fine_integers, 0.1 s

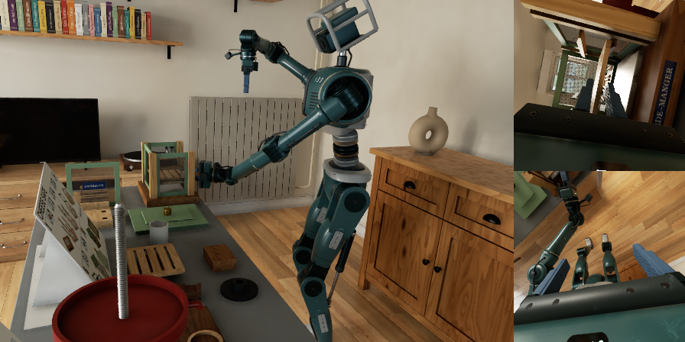R 397 -126 460, 0 0 -100, 0 -100 0, 110. L 649 -36 100, 100 -8 0, 0 0 -100, 22. Base. Camera 377 1625 593, -3 -96 -27, -100 1 6
39723,-12603,45963,-31410,6,4,11000,64884,-3561,9991,-11682,12658,-12612,2193,0,0,0

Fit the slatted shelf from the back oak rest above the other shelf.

39699,-12580,45974,-31412,5,0,11000,61186,-4227,10003,-11808,12705,-12613,6193,18,1,0
